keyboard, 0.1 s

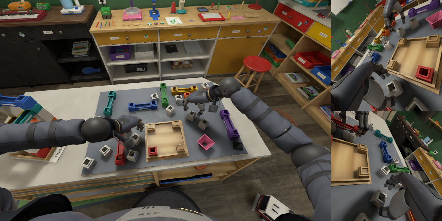R 134 540 404, 0 100 0, -86 0 52, 51, tips 15 14 125, 24 80 125, 6 80 126, -10 40 66, -21 39 60. L -137 541 275, 0 100 0, -49 0 -87, 53, tips 15 -13 124, 24 -81 126, 6 -81 125, -10 -40 66, -21 -39 60. Base. Head 4 53. Camera 611, 0 80 60, 100 0 0

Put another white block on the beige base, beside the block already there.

L> f9 x8 thumb 0 -1 0 index 0 2 0 middle 0 2 0
